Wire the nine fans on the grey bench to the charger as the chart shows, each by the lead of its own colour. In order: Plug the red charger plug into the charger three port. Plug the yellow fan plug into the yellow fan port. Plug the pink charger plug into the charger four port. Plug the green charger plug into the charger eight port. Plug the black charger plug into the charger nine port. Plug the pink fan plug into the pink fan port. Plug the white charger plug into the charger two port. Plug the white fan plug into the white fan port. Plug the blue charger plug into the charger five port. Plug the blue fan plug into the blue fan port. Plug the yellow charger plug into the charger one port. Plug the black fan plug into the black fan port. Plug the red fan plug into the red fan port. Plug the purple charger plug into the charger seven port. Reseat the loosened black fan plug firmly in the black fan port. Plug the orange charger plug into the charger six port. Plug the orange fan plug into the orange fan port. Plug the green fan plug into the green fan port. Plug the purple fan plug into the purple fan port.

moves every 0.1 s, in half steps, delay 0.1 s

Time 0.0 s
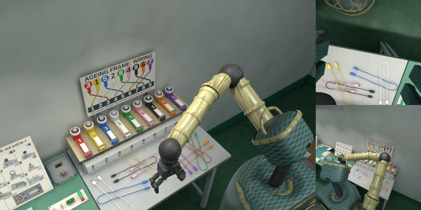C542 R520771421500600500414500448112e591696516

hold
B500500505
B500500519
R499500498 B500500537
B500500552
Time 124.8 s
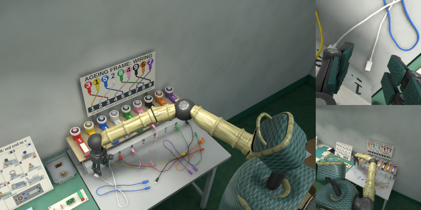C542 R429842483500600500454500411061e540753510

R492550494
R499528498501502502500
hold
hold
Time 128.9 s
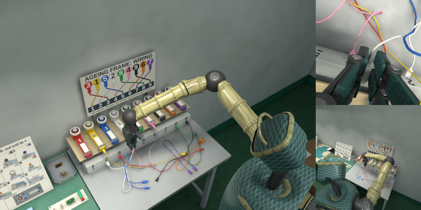C542 R474823518499600501419499441012e585727547

R498526544
R491518525
R493508510
hold
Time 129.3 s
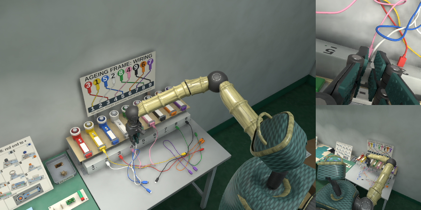C542 R474828527500600500419500441012e585730548

hold
hold
R494500502
R489500505
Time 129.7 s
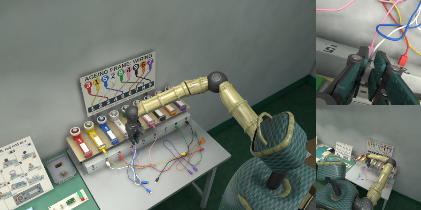C542 R474828527499600501419500441012e585730548

R487502506502500501500
R487500504
R491498505
R495498504
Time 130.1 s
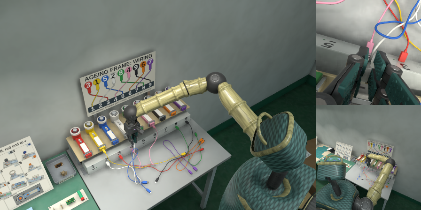C542 R471828528499600502419500441012e583731547

R495500505
R494500508
R494500508
R493500510
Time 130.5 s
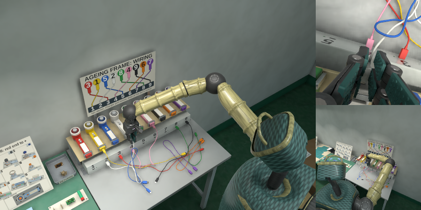C542 R470828530499600502419500441012e583732547

hold
hold
hold
R496500507
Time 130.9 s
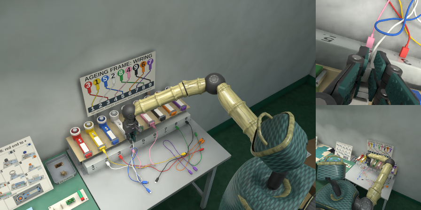C542 R469828530499600501419500441012e582732547

R494500508
R493500510502500501500
R491500511
R491502511508500506500
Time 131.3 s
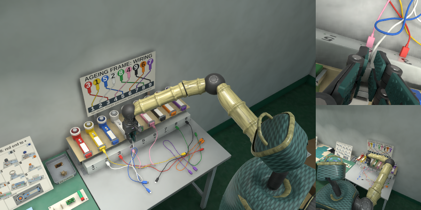C542 R469828531500600501419501441012e582732547

R493502510511500509500
R494502508506500507500
R495500505501500502500
R499500502500500500500
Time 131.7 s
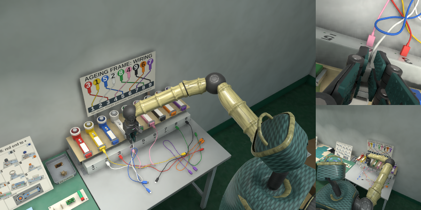C542 R469828531497600504419500441012e582731547

R500500500500500500500
hold
hold
R501500498500500500514
hold
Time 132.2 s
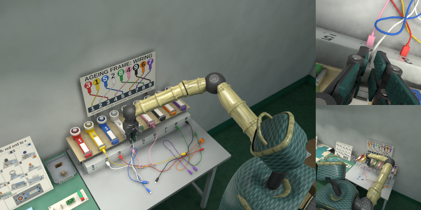C542 R469828531497600504419500441012e583731547

R500498500
hold
R503492495
R507478490
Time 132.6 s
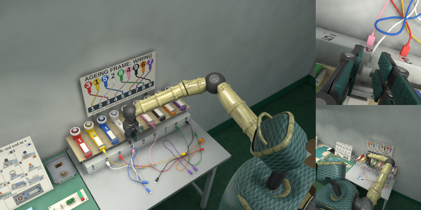C542 R469828531497600504419500441026e583731547

R514472475500502500500
R523478454500504500500
R526490439498520499500
R527502434498548499500
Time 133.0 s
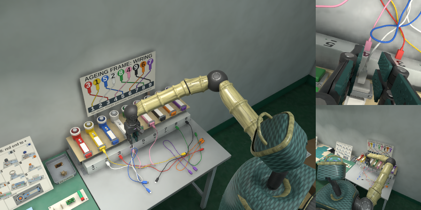C542 R473823523497600504417500444026e585725547

R527510434498568499500
R525512439498576501500
R525512441498580501500e485466477
R525512441498582499500e485464475
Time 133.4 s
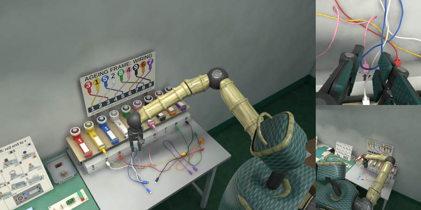C542 R478825511499600504401500485026e584721544

R525510439498582501509e485470477
R523512440498582501500e486472479
R525514441498582501517e483472476
R525516441498582501500e482468472
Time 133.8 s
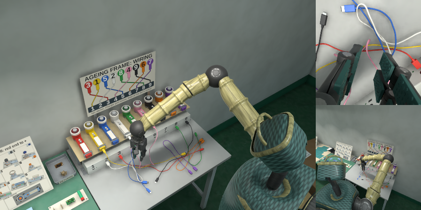C542 R485828496501600502415500553039e579712538

R524520444498582501508e479470469
R522524444499582502500e476472465
R521532450499582502508e473476464
R519542457498580501500e466482462
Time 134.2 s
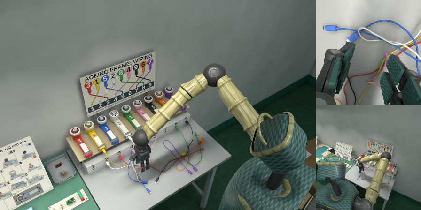C542 R489833485501600501455499590051e576707532

R512554468498566501506
R508566477501542502500
R507564488501522502500
R504546493
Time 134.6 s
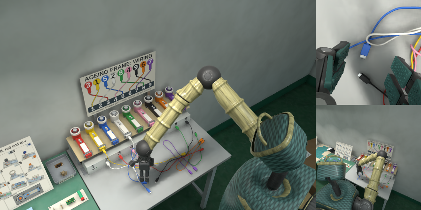C542 R493845477501600500502500600066e567706524

R501526498
R499510498500500500500
hold
hold
